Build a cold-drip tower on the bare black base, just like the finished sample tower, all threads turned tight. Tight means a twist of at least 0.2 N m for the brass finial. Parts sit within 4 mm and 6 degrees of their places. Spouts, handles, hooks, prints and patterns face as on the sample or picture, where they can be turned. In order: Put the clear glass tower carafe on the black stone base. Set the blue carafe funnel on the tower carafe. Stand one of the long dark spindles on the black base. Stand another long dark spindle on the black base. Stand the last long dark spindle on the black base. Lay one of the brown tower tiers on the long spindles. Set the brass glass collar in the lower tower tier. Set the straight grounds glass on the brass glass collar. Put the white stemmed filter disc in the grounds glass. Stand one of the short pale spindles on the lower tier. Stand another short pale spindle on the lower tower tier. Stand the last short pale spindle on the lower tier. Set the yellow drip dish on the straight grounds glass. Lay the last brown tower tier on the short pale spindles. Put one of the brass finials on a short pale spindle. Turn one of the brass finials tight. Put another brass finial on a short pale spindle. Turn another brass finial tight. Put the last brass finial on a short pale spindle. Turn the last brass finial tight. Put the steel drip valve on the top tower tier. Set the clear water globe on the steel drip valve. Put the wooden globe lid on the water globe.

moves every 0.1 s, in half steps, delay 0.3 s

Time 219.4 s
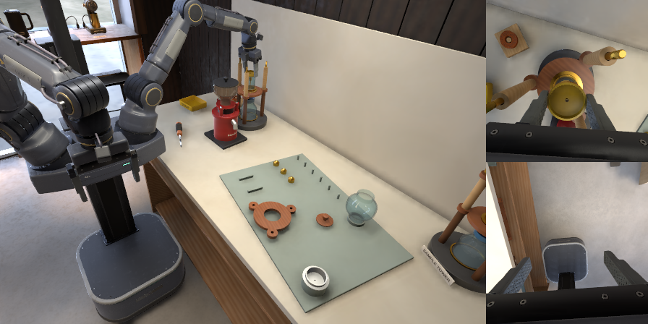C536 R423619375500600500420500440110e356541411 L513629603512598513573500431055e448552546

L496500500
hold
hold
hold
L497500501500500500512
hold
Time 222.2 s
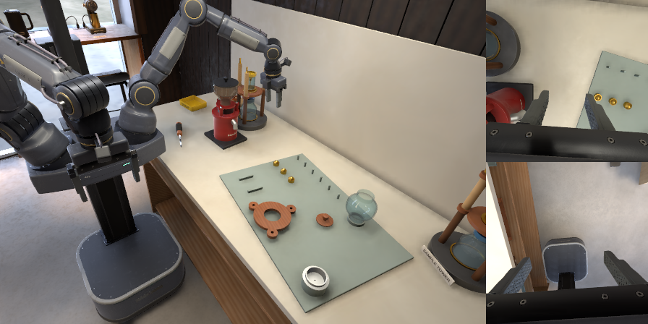C536 R423619375500600500420500440110e356541411 L536637529513599509558500419054e457548527

L487534394500508500500
L485536390498508499500
L485534393498508499500
L485536393499508502500
L485536390499508502500
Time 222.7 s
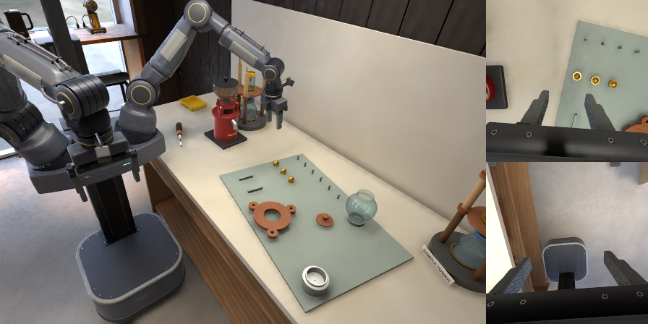C536 R424619376500600500420500440110e356541411 L534647500513599509553501415054e463551521

L485536393500506500500
L484536392498508499500e536536452
L484538392498508499500
L485538393500508500500
L485538393500508500500
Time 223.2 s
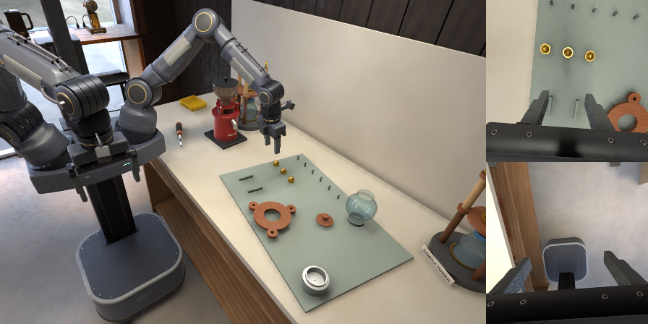C536 R424619375500600500420500440110e356541412 L531657471513599508547501412054e472559508

L484538395498508499500
L485542398498508499500
L486542403500506500500
L490528441500504500500
hold
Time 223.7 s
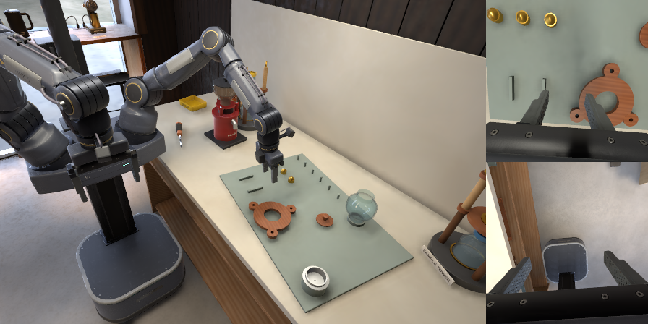C536 R424619375500600500420500440110e356541412 L527668443513599506541500409054e479570490

hold
hold
hold
hold
hold
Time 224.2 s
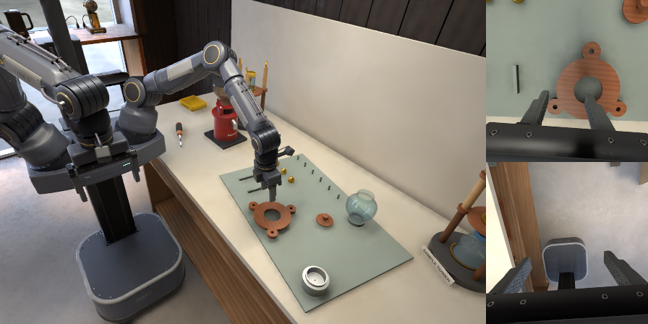C536 R423619376500600500420500440110e356541412 L526673433513599506538500408054e480574485

L499498502
hold
hold
hold
L496540502
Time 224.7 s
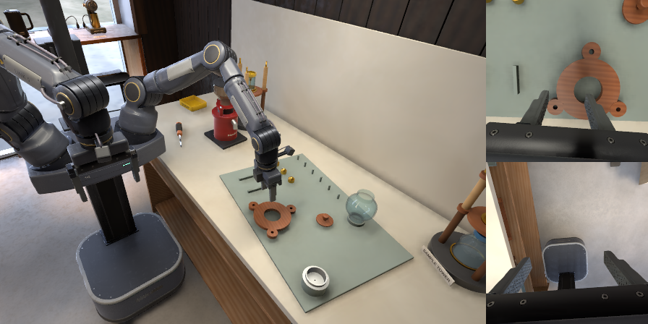C536 R423619375500600500420500440110e356541412 L526673433513599506538500408054e480574485

L495580504e521548490
L495584504500502500500
L497556501
L497526501
hold
hold
